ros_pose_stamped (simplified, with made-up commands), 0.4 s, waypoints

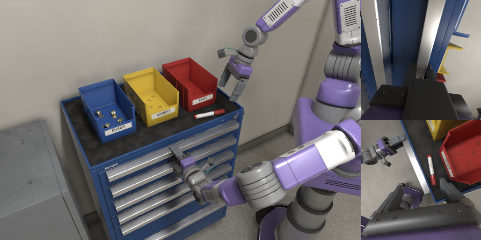R 417 -93 258, 30 18 -94, 53 -85 0, 94. L 587 86 64, 71 -71 0, 0 0 100, 24. Camera 355 832 866, 20 -74 -64, -97 -26 0
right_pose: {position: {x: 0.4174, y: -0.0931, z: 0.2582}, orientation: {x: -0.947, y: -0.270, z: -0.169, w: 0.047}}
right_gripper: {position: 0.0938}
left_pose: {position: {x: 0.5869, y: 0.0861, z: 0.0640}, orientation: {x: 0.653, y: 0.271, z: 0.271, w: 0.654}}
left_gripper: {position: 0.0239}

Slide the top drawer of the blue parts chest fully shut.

right_pose: {position: {x: 0.4184, y: -0.0935, z: 0.2578}, orientation: {x: -0.947, y: -0.270, z: -0.168, w: 0.047}}
left_pose: {position: {x: 0.5918, y: 0.0833, z: 0.0650}, orientation: {x: 0.653, y: 0.271, z: 0.271, w: 0.654}}
left_gripper: {position: 0.0549}
